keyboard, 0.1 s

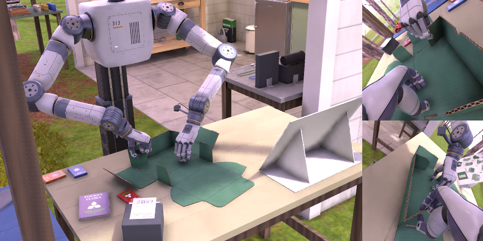R -201 828 1551, 1 100 0, 90 -1 44, 2, tips 16 34 114, 17 59 119, 6 42 76, -10 39 61, -21 39 54. L -30 863 1603, 0 100 -1, 56 1 83, 31, tips 13 -25 123, 21 -70 125, 4 -72 125, -12 -74 122, -27 -76 109. Base. Camera 880, -2 40 92, 100 5 0

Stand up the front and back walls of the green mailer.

R> z86 thumb -2 -8 -1 index 3 7 -1 middle 0 14 3 ring -2 37 10 little -4 27 19 L> z5
